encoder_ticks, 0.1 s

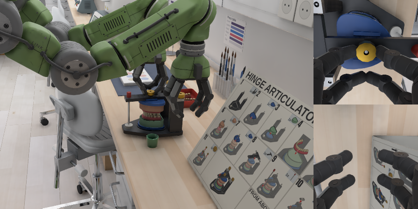R joints -6 -11 53 76 106 164 111, 474 -155 1014, 0 0 -100, 100 2 0, 32, tips 19 -24 146, 18 24 147, -18 23 146, -18 -23 147. L joints -19 -9 40 87 107 162 124, 438 78 984, -1 0 -100, -100 3 1, 18, tips 19 17 146, 18 -17 147, -18 -5 142, -18 6 142. Torso joints 834. Base. Camera 150 -924 1396, 27 87 -41, 96 -28 4
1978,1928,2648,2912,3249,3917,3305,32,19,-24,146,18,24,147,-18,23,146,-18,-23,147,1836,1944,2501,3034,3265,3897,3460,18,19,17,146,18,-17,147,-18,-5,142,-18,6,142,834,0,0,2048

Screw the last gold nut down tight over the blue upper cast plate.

1978,1928,2648,2912,3249,3917,3305,32,18,-24,146,18,25,147,-18,24,146,-18,-23,146,1836,1936,2541,2986,3332,3823,3191,3,19,3,140,18,5,138,-18,3,138,-18,-2,138,834,0,0,2048
